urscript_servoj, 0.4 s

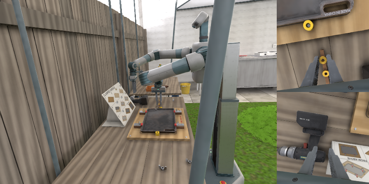R joints 91 33 -103 89 -89 77 -125, 666 -197 933, 0 0 -100, -1 100 0, 34. L joints 73 -3 -102 99 71 -82 15, 425 -144 819, 0 0 -100, 100 -1 0, 23. Torso joints 750. Base. Camera 299 1376 1372, 20 -94 -27, -98 -18 -8
servoj([1.5930, 0.5812, -1.7981, 1.5514, -1.5535, 1.3525, -2.1837]) # right
rq_move(188) # right
servoj([1.2817, -0.0492, -1.7847, 1.7333, 1.2445, -1.4281, 0.2531]) # left
rq_move(209) # left
set_torso([0.750])
set_base([0.000, 0.000, 0.0000])

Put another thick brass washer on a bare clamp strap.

servoj([1.5940, 0.5793, -1.7977, 1.5498, -1.5527, 1.3541, -2.1834]) # right
servoj([1.3622, 0.1176, -1.6875, 1.9224, 1.3202, -1.5115, 0.4723]) # left
rq_move(225) # left
set_base([0.000, 0.000, -0.0003])
